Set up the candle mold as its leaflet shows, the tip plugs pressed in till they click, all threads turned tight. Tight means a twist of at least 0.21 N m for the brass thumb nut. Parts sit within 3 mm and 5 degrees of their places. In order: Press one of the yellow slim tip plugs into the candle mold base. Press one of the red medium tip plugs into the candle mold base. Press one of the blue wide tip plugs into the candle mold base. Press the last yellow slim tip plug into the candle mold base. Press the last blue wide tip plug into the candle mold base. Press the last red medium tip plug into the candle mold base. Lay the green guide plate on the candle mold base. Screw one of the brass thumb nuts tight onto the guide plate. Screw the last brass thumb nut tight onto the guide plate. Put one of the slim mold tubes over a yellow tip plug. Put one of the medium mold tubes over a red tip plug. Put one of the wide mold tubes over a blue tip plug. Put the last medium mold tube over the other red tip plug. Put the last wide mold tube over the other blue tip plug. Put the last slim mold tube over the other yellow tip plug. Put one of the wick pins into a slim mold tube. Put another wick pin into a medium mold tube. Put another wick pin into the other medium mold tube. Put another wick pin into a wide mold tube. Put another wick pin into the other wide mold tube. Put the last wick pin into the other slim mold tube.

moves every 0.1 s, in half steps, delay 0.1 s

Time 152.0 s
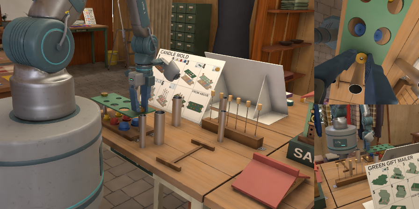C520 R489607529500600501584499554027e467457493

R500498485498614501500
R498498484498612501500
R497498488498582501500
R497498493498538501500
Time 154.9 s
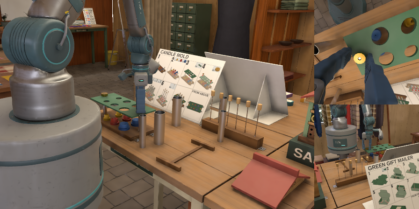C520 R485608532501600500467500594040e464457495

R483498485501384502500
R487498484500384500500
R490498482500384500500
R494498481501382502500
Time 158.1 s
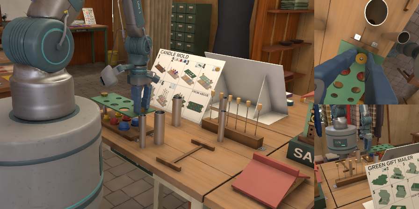C520 R484608525500600499421500438027e465456493

R493500509502614499500
R496500510502616499500
R498500510502616499500
R502500510501616497500
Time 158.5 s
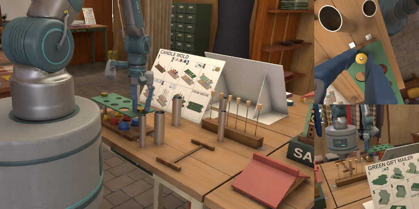C520 R483608528499600500402500519027e464456494

R504500509501616497500
R508500508499616498500
R509500505499616498500
R510500502499616498500
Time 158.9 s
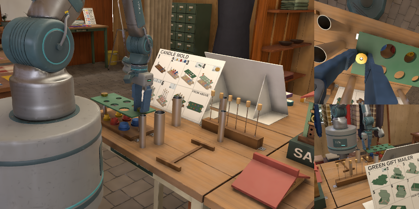C520 R485608530499600500451499587027e465457495

R513500499499616498500
R512500497499616498500
R512500493497616499500
R511500491497616499500
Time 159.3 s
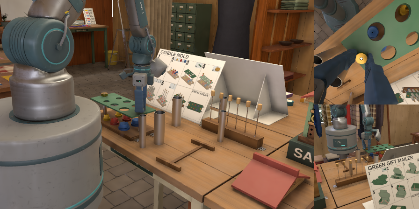C520 R488608531499600501534499594027e466458494

R507500491497586499500
R503500492497542499500
R500500494
hold
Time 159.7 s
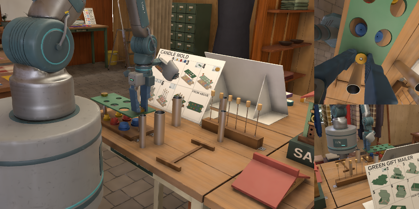C520 R489608530500600501567499574027e467458494

hold
R500500494498526501500
R502500488498564501500
R504500488498564501500
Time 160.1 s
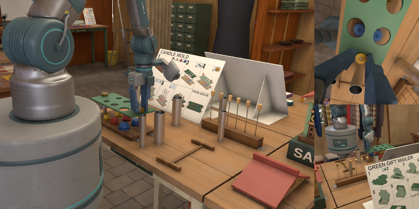C520 R489608530500600501582499558029e467458494

R500500489498534501500
hold
hold
R499498498500500500500
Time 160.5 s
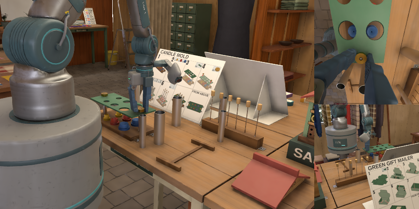C520 R490608529500600500589499545029e467457493

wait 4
R499498498500500500512
hold
hold
hold
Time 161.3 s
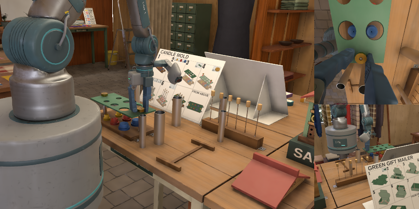C520 R490608529500600500589499545041e467458494

R498492496
R498482496
R500466496
R503450497500500500500
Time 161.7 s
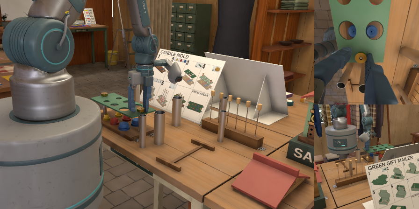C520 R490606529500600500589499545041e466455492

R517442495
R541446494
R563454491
R582462489500498500500
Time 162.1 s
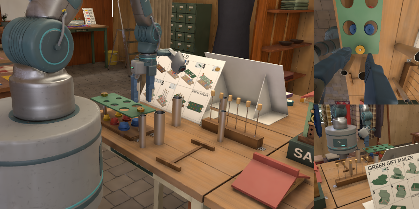C520 R496594528500600500589499545041e466450484

R593470489500498500500
R599478487
R599484487
R598488485499498498500
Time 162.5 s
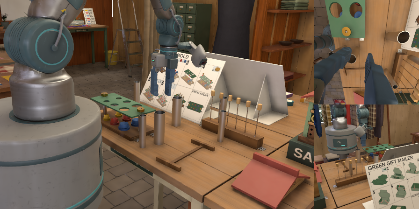C520 R516589526499600500589500546041e475453481

R599492487
R600494486499498498500
R600498486
R600500486
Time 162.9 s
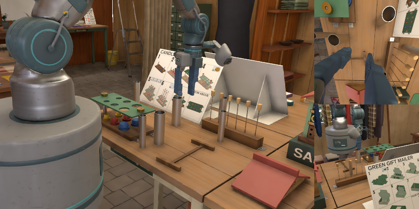C520 R541588524499600500588501548041e486460479

R599506487501498497500
R597512488
R586522488
R567532489
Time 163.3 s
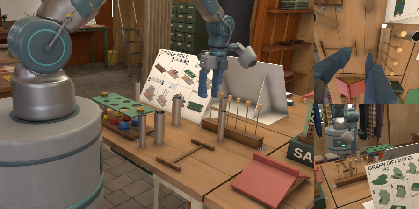C520 R560590522499600500587501548041e498470479

R543534493
R520530496
R507520497
hold
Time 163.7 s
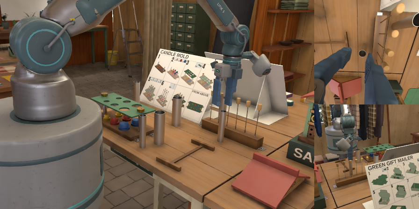C520 R568597521500600500587500548041e503477479

hold
R497498499
hold
hold
R497508499
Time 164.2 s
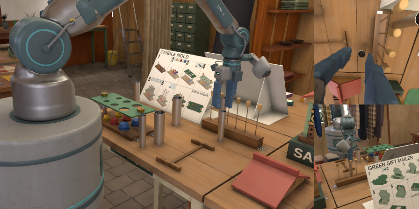C520 R568598521500600500588500548041e503477480

R497520497
R497530497
R497534497
R497530497
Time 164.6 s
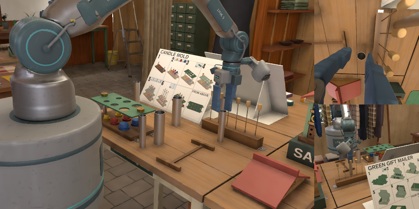C520 R568603521500600500588500548041e504481481

R497522497
R497512497
R497504497
hold
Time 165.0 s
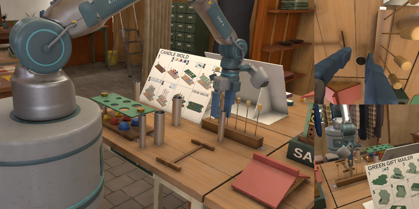C520 R568608521500600500588500548041e505483481

hold
hold
R499498498500498500460
hold
hold
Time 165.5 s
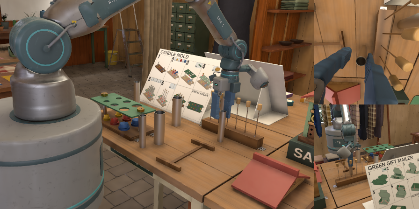C520 R568608521500600500587500549031e505483481

hold
hold
hold
R497488497
R497476497
